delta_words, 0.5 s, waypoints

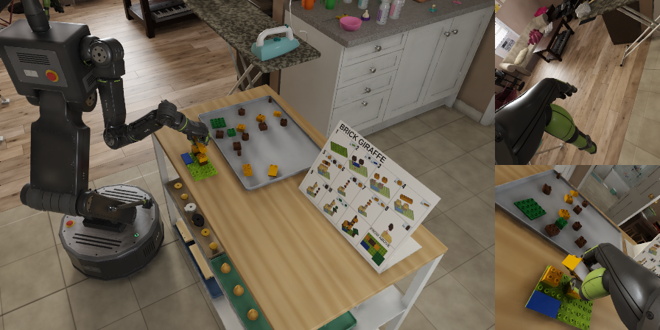R -191 994 1168, 1 100 1, 91 -1 42, 2, tips 15 40 122, 23 57 124, 6 57 123, -10 43 56, -22 41 51. L -898 735 1792, 0 100 0, -20 0 -98, 96, tips 15 12 123, 21 -106 124, 4 -106 125, -13 -107 122, -28 -104 102. Base. Camera 1070, 0 69 73, 100 0 0

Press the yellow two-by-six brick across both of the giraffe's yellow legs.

R up 25 tipaway 0 open 40t500479502i501519501m501519502r500496507l501497506 L right 0 B500500500
